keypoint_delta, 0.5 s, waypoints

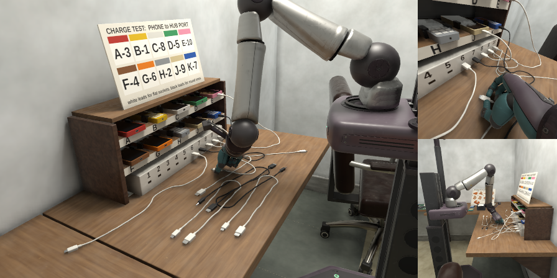R 4 475 909, -42 90 10, 24 0 97, 2, tips 17 34 106, 18 57 108, 7 45 63, -10 43 56, -22 42 51. Base. Camera 479, -2 37 93, 100 5 0

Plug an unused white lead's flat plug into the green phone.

R500503500501500505499500496t500504498i501496498m500500501r500500500l500500501
